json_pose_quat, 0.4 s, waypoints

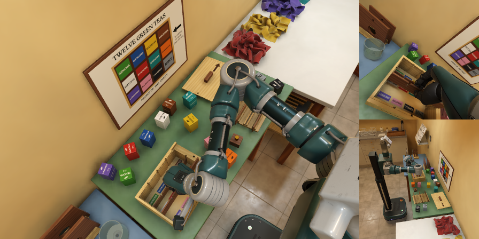R 406 51 120, 3 -3 -100, 100 -4 3, 0, tips 15 39 124, 24 54 126, 6 55 126, -10 41 61, -21 40 55. Base. Camera 220 189 887, 36 -39 -85, -82 -57 -9
{"arm": {"position": [0.406, 0.051, 0.120], "rotation": [0.021, 0.720, 0.694, -0.002], "gripper": 0.000, "thumb": [0.015, 0.039, 0.124], "index": [0.024, 0.054, 0.126], "middle": [0.006, 0.055, 0.126], "ring": [-0.010, 0.041, 0.061], "little": [-0.021, 0.040, 0.055]}, "base": [0.000, 0.000, 0.000]}

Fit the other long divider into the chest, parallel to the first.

{"arm": {"position": [0.406, 0.051, 0.114], "rotation": [0.045, 0.720, 0.692, 0.014], "thumb": [0.016, 0.045, 0.122], "index": [0.023, 0.050, 0.125], "middle": [0.006, 0.052, 0.125], "ring": [-0.011, 0.041, 0.061]}}
